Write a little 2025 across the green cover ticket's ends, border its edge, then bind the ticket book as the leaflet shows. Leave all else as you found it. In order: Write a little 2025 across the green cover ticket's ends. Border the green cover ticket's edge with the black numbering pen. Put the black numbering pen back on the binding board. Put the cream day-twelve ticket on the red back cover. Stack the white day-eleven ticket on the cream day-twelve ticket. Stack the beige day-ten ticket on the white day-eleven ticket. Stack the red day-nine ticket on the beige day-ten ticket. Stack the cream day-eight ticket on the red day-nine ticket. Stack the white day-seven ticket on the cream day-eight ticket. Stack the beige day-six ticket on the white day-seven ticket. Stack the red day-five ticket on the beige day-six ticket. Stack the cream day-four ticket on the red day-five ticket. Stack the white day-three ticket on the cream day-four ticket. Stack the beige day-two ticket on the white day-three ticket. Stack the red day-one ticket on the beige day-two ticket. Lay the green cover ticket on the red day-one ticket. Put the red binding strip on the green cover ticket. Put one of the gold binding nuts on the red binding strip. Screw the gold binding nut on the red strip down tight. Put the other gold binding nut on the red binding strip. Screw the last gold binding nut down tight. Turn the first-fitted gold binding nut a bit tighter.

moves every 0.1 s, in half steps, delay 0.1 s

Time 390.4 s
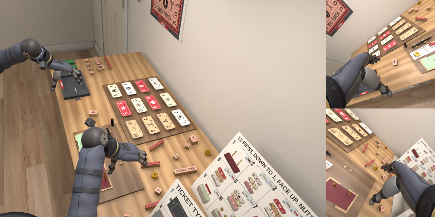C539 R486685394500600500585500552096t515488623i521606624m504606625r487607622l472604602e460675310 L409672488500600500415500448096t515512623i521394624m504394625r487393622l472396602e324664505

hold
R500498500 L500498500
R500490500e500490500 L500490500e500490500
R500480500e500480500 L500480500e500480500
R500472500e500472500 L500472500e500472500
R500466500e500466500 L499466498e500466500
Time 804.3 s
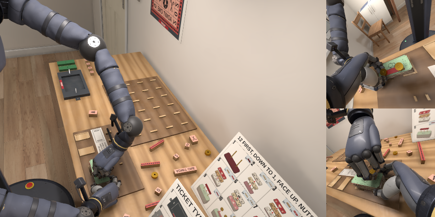C539 R465710392465557574590500543045t515515624i524576625m506575625r490543556l478542551e393646337 L467701397500600500580500560015t512469625i524436626m506442624r490457556l478458551e449608459

Lt500499500i500501500m500501500
Lt500502500i500499500m500499501
Lt500503500i499497500m500497501
Lt500504500i500496500m500496500
Lt501507500i500493500m500491500r500501502l500501501
Lt502508500m500488500r500501504l500502504
Lt502506500m500489501r500503505l501503504
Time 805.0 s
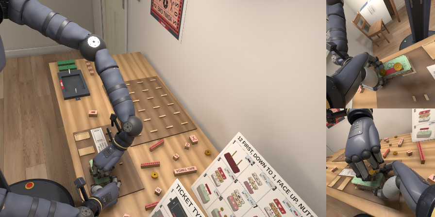C539 R465710392465557574591500543045t515515624i524576625m506575625r490543556l478542551e393646337 L466701398500600500580500560027t512475625i524430626m506435624r490458557l478459551e449608460

Lt502503500m500495501r500501506l501501505
hold
Lt501500500i500500499r500500504l500500503
Ll500501502
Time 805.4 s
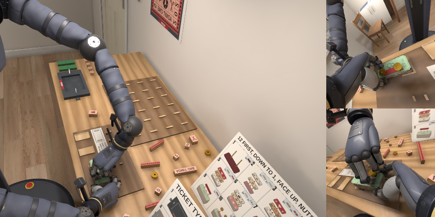C539 R465710392465557574591500543045t515515624i524576625m506575625r490543556l478542551e393645337 L466701398500600500580500560036t515479625i524428626m506427625r490460563l479460557e449608460

Lr500500502l500500502
hold
Lr500500501
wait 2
L500492500500488500500
L500482500500474500500
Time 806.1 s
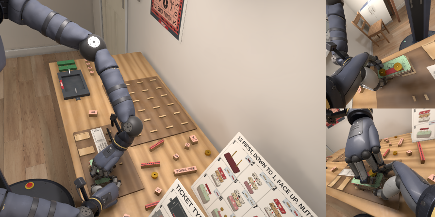C539 R465710392465557574591500543045t515515624i524576625m506575625r490543556l478542551e393646337 L466701398500600500579500561036t515479625i524428625m506427625r490460566l478461559e450607461

L501472502500460500500
L499470503500446500500
L496478508498430501500
L492490513498418501500
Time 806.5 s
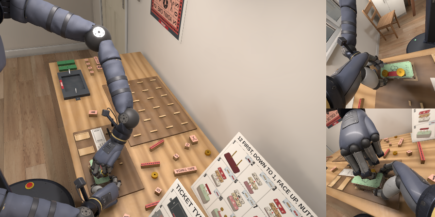C539 R465710392465557574591500543045t515515624i524576625m506575625r490543556l478542551e393645337 L466696398500600501554499584036t515479625i524428625m506427625r490460566l478461559e453599474

L490496519500410500500
L487498517500410500500
L490498514498426501500
L498498511497442499500e504458471
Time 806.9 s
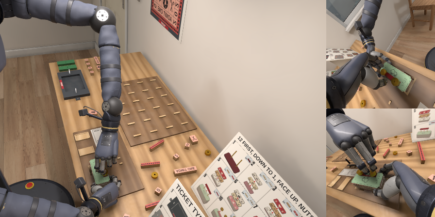C539 R465710392465557574591500542045t515515624i524576625m506575625r490543556l478542551e393645337 L464695402499600500492500600036t515479625i524428625m506427625r490460566l478461559e456583473

L499500509499452498500e501488491
L496502514502454499500e500502500
L495498515500438500500e499518520
L491498516500416500500e493552547
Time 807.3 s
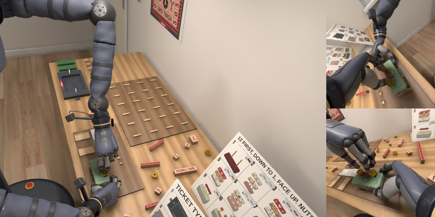C539 R465710392465557574591500542045t515515624i524576625m506575625r490543556l478542551e393646337 L463695404500600499454501589036t515479625i524428625m506427625r490460566l478461559e456583474

L488502519500408500500e484588557
L488502521500408500500e471612557
L492500520502416499500e471598532
L493500517502426499500e480564497
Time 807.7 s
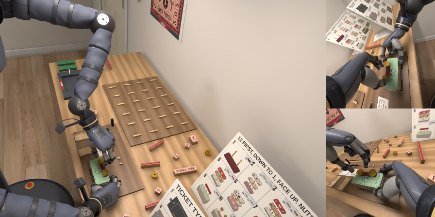C539 R465710392465557574591500542045t515515624i524576625m506575625r490543556l478542551e393646337 L461695409500600500409500541036t515479625i524428625m506427625r490460566l478461559e451603485

L496506508500440500500
L501514502499452498500
L500520500499458498500
L500522500500462500500e487532471
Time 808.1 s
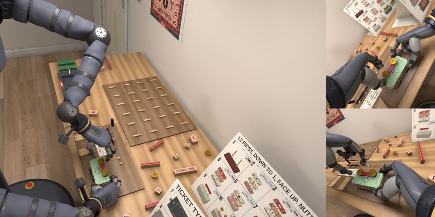C539 R465710392465557574591500542045t515515624i524576625m506575625r490543556l478542551e393646337 L460697411500600500400500499036t515479625i524428625m506427625r490460566l478461559e448612480

L499520498500468500500e490526472
L501518497499472498500e490522478
L500512500500482500500
hold
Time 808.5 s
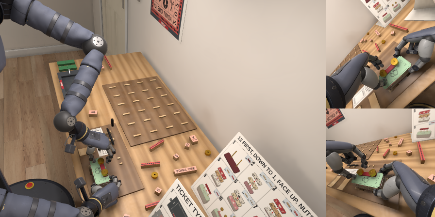C539 R465710392465557574591500542045t515515624i524576625m506575625r490543556l478542551e393646337 L460701411500600500403500476036t515479625i524428625m506427625r490460566l478461559e446616476

hold
hold
hold
hold
hold
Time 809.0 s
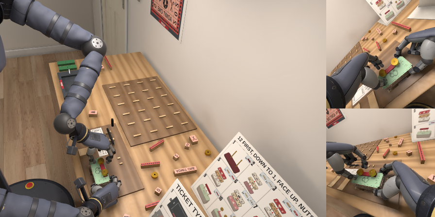C539 R465710392465557574591500542045t515515624i524576625m506575625r490543556l478542551e393646337 L460701411500600500403500475036t515479625i524428625m506427625r490460566l478461559e446616476

Lt500493500i500506500m500507500
Rt504527494 Lt500488500i500511500m500512500
Lt500491500i500508500m500508500
Lt501492498i500503499m500504498r500500499
Lt502483494i499505498m500505497r500500497l501500498
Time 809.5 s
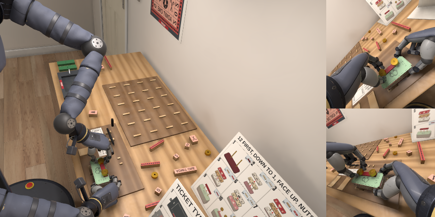C539 R465710392465557574591500542045t515515624i524576625m506575625r490543556l478542551e393646337 L460701411500600500403500475019t515471625i524436625m506437625r490460566l478461559e446616476

Lt503474489i498510496m500510494
L502498499499508498500t503471488i498513495m500512494r500500497l501500497
L502498499499532498500i498514495m499513494r500500497
L504498499500560500500t504472488i498516495m499514495l500500498e515466531
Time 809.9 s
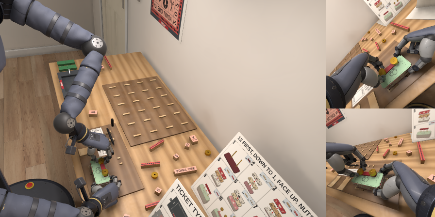C539 R465710392465557574591500542045t516516624i524576625m506575625r490543556l478542551e393646337 L460701411500600500401500485015t515467623i523436624m506438624r490460562l479460556e447615477

L504498499500582500500t504471488r500500497l500500498
L501498497500596500500m500512495l500499498e519444546
Rt502526494i498486497m501487495 L501498497500602500500t504472488i498513495m500510495r500499497l500499498e511452554
L501498497498604501500t503474490i498512496m500509496l500499498e502464554
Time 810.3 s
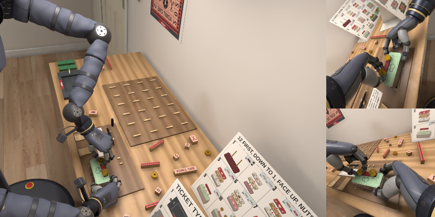C539 R465710392465557574591500543045t515515624i523576625m506575625r490543556l478542551e393646337 L460701411500600501413499550015t515468624i523437625m505439624r490460559l479460554e450605487

L501498497498604501500t503476491i498511496m500508497r500499498l500499498
L501498497497602499500t503477491m500507497r500499498l500499498
L501498496497602499500t502478492i499510497m500506497
L501498496498604501500r499499499
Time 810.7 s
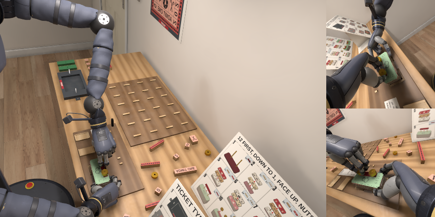C539 R465710392465557574591500542045t515515624i523576625m507575625r490543556l478542551e393646337 L460701411500600500472500596015t515469624i523437625m506440624r490459557l478458551e453594487

L501498496500604500500r499498499
L501498496500602500500t501479493m500505498e507490436
L498498494500602500500e498526458
L497500499503596501500e492542467
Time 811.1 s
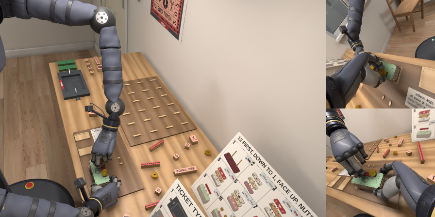C539 R465710392465557574590500543045t515515624i523576625m507575625r490543556l478542551e393646337 L460701410501600499547501588015t516469624i524437625m506440624r490457556l478458551e455591475

L498500501503580501500e491546469
L498500501501558502500e490538478
L498500501500530500500
Lt500481493
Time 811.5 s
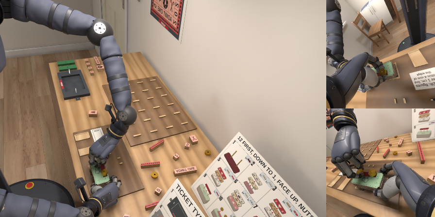C539 R465710392465557574591500543045t515515624i523576625m507575625r490543556l478542551e393646337 L460701410500600499580501560015t516468624i524436625m506440624r490457556l478458551e453598470

hold
hold
L498498501500496500500t500488496i499507498m500503499
L498498501500490500500t500498500i500501500m500501500e500506517
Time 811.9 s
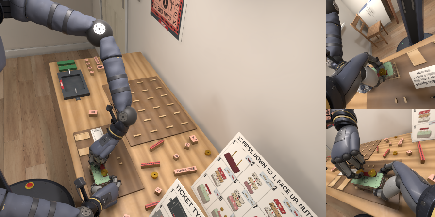C539 R465710392465557574590500543045t515515624i523576625m507575625r490543556l478542551e393646337 L460701410500600500579500561015t516468624i524436625m506439624r490457556l478458551e453598470

L500500500500472500500t500501500i500499500m500499500e498506535
L500500500500450500500t500502500i500497500m500498500
L498500501500428500500t501503500i500496500m500496500
L498498501500412500500t501505500i500495500m500494500r500501501l500501501
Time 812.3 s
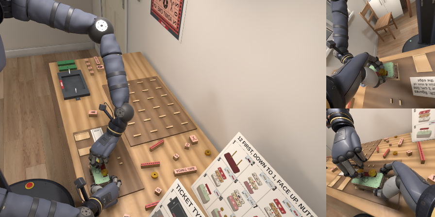C539 R465710392465557574590500543045t515515624i523576625m507575625r490543556l478542551e393645337 L460701410500600500553500585022t515472624i524434625m506437624r490457556l478458551e453597479

L498498501500406500500t501505500i500497500r500501502l500500503
L500498500498404501500m501496501r500502506l500501504
L500500500498404501500t499501500r500501504l501503504
L500500500499404498500m501498501r501503504l501502505e506478481
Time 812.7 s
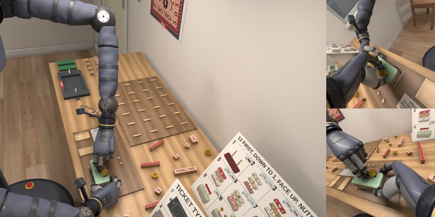C539 R465710392465557574590500543045t515515624i523576625m507575625r490543556l478542551e393645337 L460701410499600499484501599030t516476624i524431625m506432625r490459561l478460555e455590482

L502500499501404497500r500502503e498514501
L500500500502406499500m500499500r500501503e485558529
L497500503502406499500l500500502e469594545
L499502504502404499500r500500502e466598525
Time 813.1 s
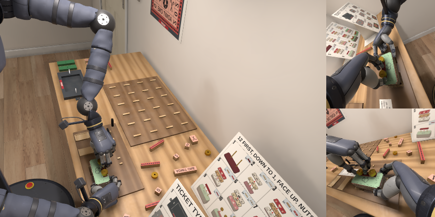C539 R465710392465557574590500543045t515515624i523576625m507575625r490543556l478542551e393645337 L460701410500600499422501563031t515476624i524431625m507430625r490461564l478461559e452600487

L499502504502404499500r500499502
Rt503527494i499487498m499488497 L499500498502408499500l501500500e478564463
L501500496502422499500
L501502497502438499500
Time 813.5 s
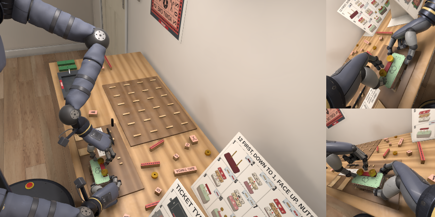C539 R465710392465557574590500543045t515515624i524576625m506576625r490543556l478542551e393645337 L460701411500600500400500501031t515476624i524431625m507430625r490460566l479461560e447614482

L500502500500464500500e493520475
hold
hold
hold
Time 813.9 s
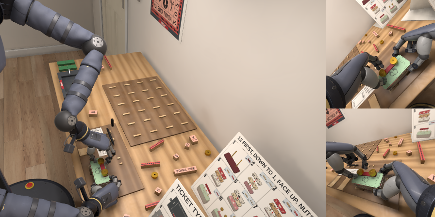C539 R465710392465557574591500542045t515515624i524576625m506576625r490543556l478542551e393646337 L460701411500600500401500485031t515476624i524431625m507430625r490460566l479461559e446617479

Lt500495500i500504500m500505500
hold
Lt500495500i500505500m500505500
Lt501500500i500505500m500505500
Lt500501500i500505500m500505500
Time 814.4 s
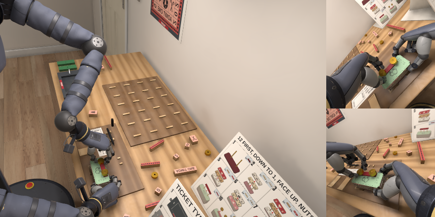C539 R465710392465557574591500542045t515515624i524576625m506576625r490543556l478542551e393646337 L460701411500600500401500486021t515472625i524436625m507436625r490460566l479461559e446617479

Lt500496499i500501499m500501499
Lt501483495i499505498m499505497r500500498l500500498
Lt503471490i498510496m499510495r500500497
L500498500499514498500t504468487i498514495m499514493l501500497
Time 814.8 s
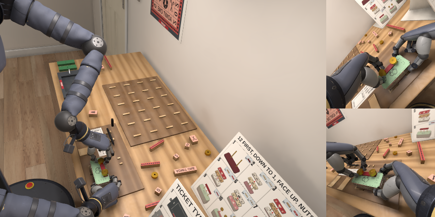C539 R465710392465557574591500542045t516515624i524576625m506576625r490543556l478542551e393646337 L460701411500600500401500486017t515469624i524438625m506437625r490460564l479461558e446617479

L500498500499538498500i498515494m499515493r500500497
L502498499500562500500r500500497l501499497e514464533
L502498499500584500500t502471488m500514494
L501498497500596500500t501472489i498515495m501511495r500500497l500500498e517440543
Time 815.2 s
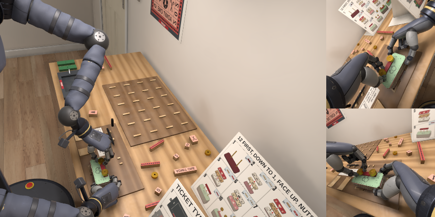C539 R465710392465557574591500542045t515515624i524576625m506576625r490543556l478542551e393646337 L460701411500600500404500529014t517469624i524438625m505441624r490460561l479460555e448610486

L499500498500600500500t500474489i498514495m501508496l500500498e512448540
L501500497498600501500t500475491i498513496m500507497r500499497l500500498
L499498496498600501500t500477491i497512496m500506497l500499498
L499498496498600501500t499479492i498511496m500505498
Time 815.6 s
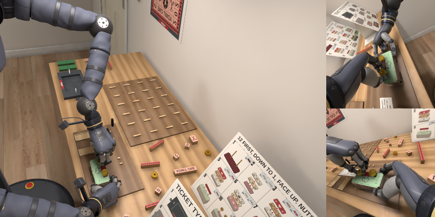C539 R465710392465557574591500542045t515515624i524576625m506575625r490543556l478542551e393646337 L460701411501600500450500587015t517469624i524437625m506441624r490460558l479460553e451598490

L498498494498600501500t498480493i498512496m500504498r499499499l500499499
L497498497501600502500t497481493m500503499l500499499
L497498497501600502500t495481493r500499499e511480430
L497498497501590502500t494481493r500499499e502510453
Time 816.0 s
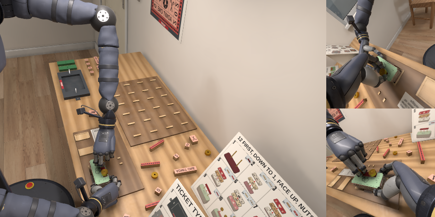C539 R465710392465557574591500543045t515515624i524576625m506575625r490543556l478542551e393646337 L461701410501600499523501597014t520469624i524436625m506442623r490459557l478459551e455589478

L495500498501574502500t493480493i498513496r500498499e496526472
L496500499501550502500e495528487
L494500502501524502500t497480493i498516495m500502499
hold
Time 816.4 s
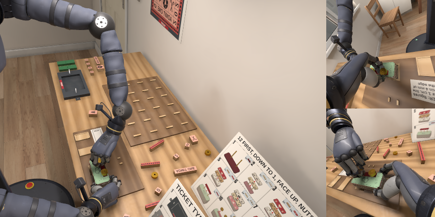C539 R465710392465557574590500543045t515515624i524576625m507575625r490543556l478542551e393646337 L461701410500600499558500582011t513466623i524435626m506444623r490457556l478458551e455594474

Lt500484495i498515496m500501500
Lt500485495i498513496m501500500
Lt500486496m501499501
Lt500487496i499512497m501498501
L491500499501518502500t500489497i499511497e497510492
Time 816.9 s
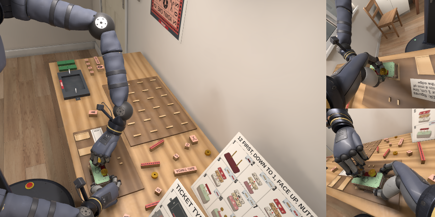C539 R465710392465557574590500543045t515515624i524576625m507575625r490543556l478542551e393646337 L461701410500600499558500581012t513467624i524435626m506444624r490457556l478458551e455594474

L491500499501552502500t500490497i499510497m500497501e491532482
L492502501501556502500t500492497i498510497m500496501e490538478
L495502504501530502500t504494499i498508498m500498501e494520489
Lt505494499m500502499
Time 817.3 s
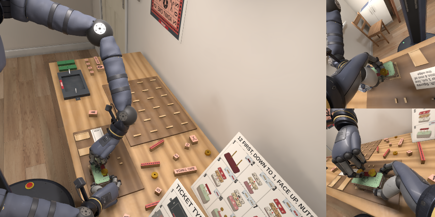C539 R465710392465557574590500543045t516515624i524576625m507575625r490543556l478542551e393646337 L461701410500600499580501560013t511467623i523436626m506440625r490457556l478458551e453599470

Lt505492498i499511497m500504498
Lt505491498
Li499509497m500501499
Lt505492498i499508497
Lt502496499i500504499
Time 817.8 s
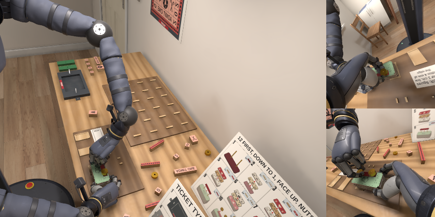C539 R465710392465557574590500543045t516515624i524576625m507575625r490543556l478542551e393646337 L461701410500600499581501559013t511467624i523436626m506443623r490457556l478458551e453599470

Lt499500500i501500500
Lt500502500i500499500m500499500
Lt501503500i500498500m500497500
Lt501504500i499497500m500496500
Lt502508500i500493500m500490501r500501502l500501501
Lt503509500m500486501r500503503l500501504
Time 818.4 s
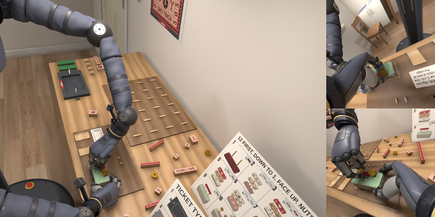C539 R465710392465557574590500543045t516515624i524576625m506575625r490543556l478542551e393646337 L460701410499600500581501559020t511471624i523433626m506439623r490457556l478459551e453599470

Lm500486501r500501505l500501503
Lt502503501m500494501r500501503l501501505
L499500498m500500501r500500502l500500503
Rt501526494m500487496 Lt501500500i500501499r500500502l500500503
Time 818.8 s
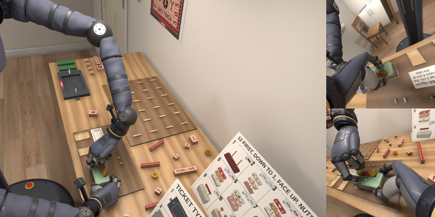C539 R465710392465557574591500543045t516515624i524576625m506575625r490543556l478542551e393646337 L460701410499600500580501560038t514479624i524427626m506425625r490459561l478460556e453599471

Lm500502500r500500502l500500502
Lt501500500r500500502
Lr500500502
Lr500500502l501500501
Rt501514498i499493499m500493498 L500490500t500509500i500490500m500491500r500500502
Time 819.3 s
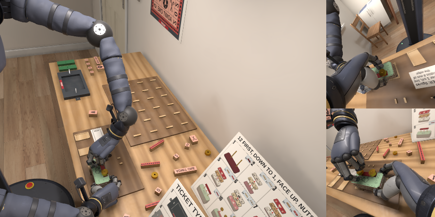C539 R465710392465557574591500542045t515515624i524576625m506575625r490543556l478542551e393646337 L460701410499600500580501560036t515479624i524428625m506428625r490459564l478460558e453599470

Rt501500500i500499500m500499500 L500470500t500512500i500488500m500488500r500500502e504484518
Rt500498500i500502500m500501500 L499452503l500501501e506472530
Rt500498500i500503500m500503500 L495440510i500495500r500501501
Rt500497500i500504500m500504500 L492434518
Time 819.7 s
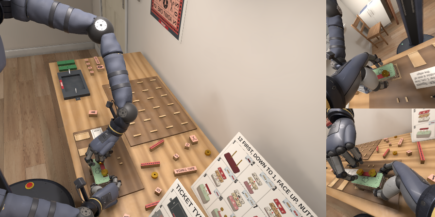C539 R465710392465557574591500542049t515513624i524578626m506577626r490543556l478542551e393646337 L460694411499600499580501560058t515490625i524417625m506416625r490459566l479461560e455593476

Rt500494500i500507500m500508500r500499502l500499501 L488430526
R504494492t500488500i500513500m500513500r500498506l501497503 L488436526500500500500
R508486480t500491500r500499504l500499504 L489446523
R513476470r500497504l500499503 L493464515
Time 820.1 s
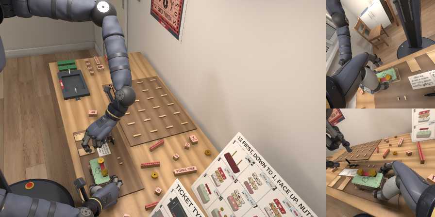C539 R466709391465557574591500543068t515505624i524588626m506588626r490541559l478540553e393645336 L458679416500600499580500560060t515491625i524416625m506416625r490460566l478461560e455581484

R517468464r500499505l500501504
R518458462l501499504 L500498500
R518448462l501499504e501480461
R516440462r500500502e500478458
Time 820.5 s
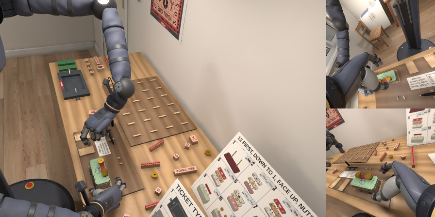C539 R470701383465558574591500542075t515501624i524592626m506592625r490540565l479540558e394642329 L457676417500600499580501560060t515491625i524416625m506416625r490460566l478461560e455580486

R516434462r500500501e499478460
R513440466e499480467
R511450473
R508466482
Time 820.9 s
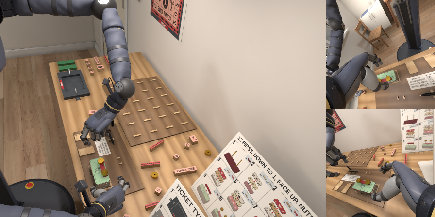C539 R473688375465558574591500542075t515501624i524592626m506592625r490540566l479539559e394638322 L457676417500600499580501560060t515491625i524416625m506416625r490460566l478461560e455580485

hold
hold
hold
hold
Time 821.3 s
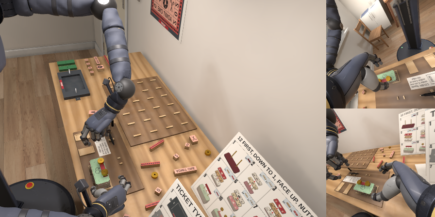C539 R474685373465557574591500542075t515501624i524592626m506592625r490540566l479539559e394637321 L457676417500600499580501560060t515491625i524416625m506416625r490460566l478461560e455580485

hold
hold
hold
hold
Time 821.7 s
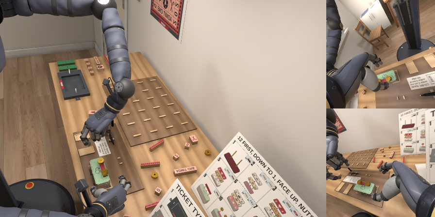C539 R474685373465557574591500542075t515501624i524592626m506592625r490540566l479539559e394637321 L457676417500600499580501560060t515491625i524416625m506416625r490460566l478461560e455580485

hold
hold
hold
hold
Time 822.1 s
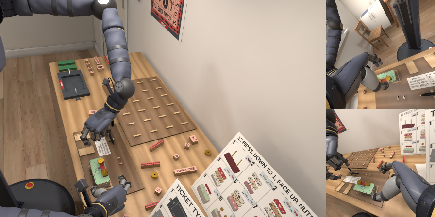C539 R474685374465557574591500542075t515501624i524592626m506592625r490540566l479539559e394637321 L457676417500600499580501560060t515491625i524416625m506416625r490460566l478461560e455580485

done
